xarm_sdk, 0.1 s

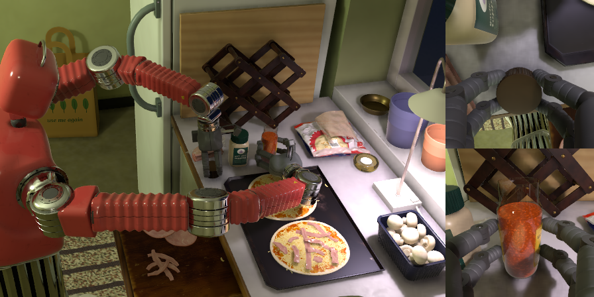R 733 -223 954, 25 96 -14, 97 -26 0, 47, tips 18 -31 147, 18 32 147, -18 31 147, -18 -29 147. L 554 -183 922, 9 -6 -99, -49 -87 0, 29, tips 20 21 145, 18 -24 145, -18 -24 146, -18 23 146. Camera -216 -1251 1966, 48 64 -59, 82 -57 5
right.set_servo_cartesian([733.3, -223.4, 953.8, -179.5, -82.1, 74.7])
right.set_gripper_position(314)
right.move_thumb(18.4, -30.5, 147.2)
right.move_index(18.4, 32.0, 146.7)
right.move_middle(-18.4, 30.8, 146.8)
right.move_ring(-18.4, -29.2, 147.1)
left.set_servo_cartesian([554.0, -183.4, 922.1, 179.9, -6.3, -29.3])
left.set_gripper_position(195)
left.move_thumb(20.2, 21.0, 145.2)
left.move_index(18.4, -24.0, 145.5)
left.move_middle(-18.4, -24.3, 145.7)
left.move_ring(-18.4, 23.3, 145.5)

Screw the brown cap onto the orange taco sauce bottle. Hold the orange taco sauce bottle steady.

right.set_servo_cartesian([733.4, -223.6, 954.0, -179.5, -82.2, 74.6])
right.set_gripper_position(185)
right.move_thumb(18.4, 2.7, 132.6)
right.move_index(18.4, -13.3, 125.1)
right.move_middle(-18.4, -14.1, 124.7)
right.move_ring(-18.4, 14.2, 125.0)
left.set_servo_cartesian([553.8, -183.8, 922.9, 179.9, -6.3, -29.3])
left.set_gripper_position(94)
left.move_thumb(18.7, -11.4, 128.0)
left.move_index(18.4, 22.4, 117.7)
left.move_middle(-18.4, 21.7, 118.7)
left.move_ring(-18.4, -22.5, 118.3)
